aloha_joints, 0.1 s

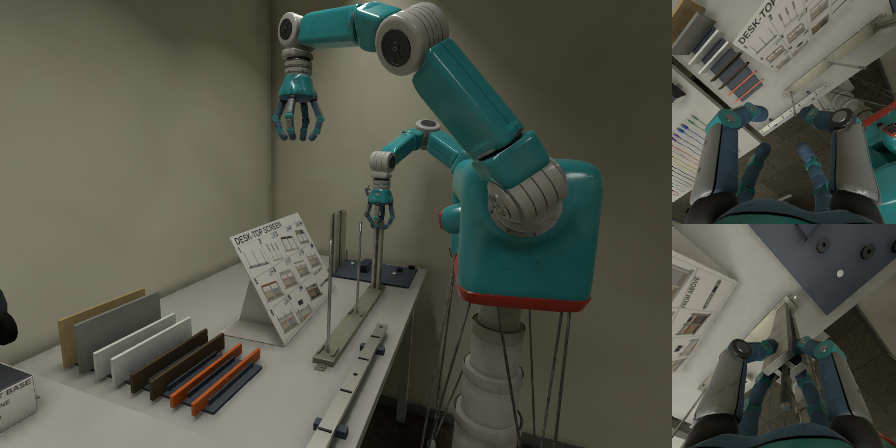R joints 114 77 -108 130 -74 68 74, 353 -259 238, 0 0 -100, -99 11 0, 23, tips 0 -18 123, 16 0 122, 0 18 122, -16 0 122. L joints 143 37 -127 56 -28 97 -59, 497 149 512, 0 0 -100, 0 -100 0, 50, tips 0 31 123, 32 0 123, 0 -32 123, -32 0 123. Torso joints 397. Base. Camera 203 942 477, 24 -95 -19, -97 -25 3
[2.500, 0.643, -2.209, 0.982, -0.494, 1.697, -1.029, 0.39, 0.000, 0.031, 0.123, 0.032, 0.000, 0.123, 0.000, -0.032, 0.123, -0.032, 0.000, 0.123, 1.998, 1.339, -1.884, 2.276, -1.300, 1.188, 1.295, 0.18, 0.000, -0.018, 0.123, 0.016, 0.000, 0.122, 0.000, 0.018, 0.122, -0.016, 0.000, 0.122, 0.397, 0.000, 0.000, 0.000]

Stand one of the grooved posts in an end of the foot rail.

[2.499, 0.641, -2.209, 0.978, -0.494, 1.699, -1.031, 0.40, 0.000, 0.032, 0.123, 0.031, 0.000, 0.123, 0.000, -0.031, 0.123, -0.031, 0.000, 0.123, 1.996, 1.337, -1.884, 2.272, -1.301, 1.188, 1.293, 0.16, 0.000, -0.018, 0.123, 0.016, 0.000, 0.122, 0.000, 0.019, 0.123, -0.016, 0.000, 0.122, 0.397, 0.000, 0.000, 0.000]
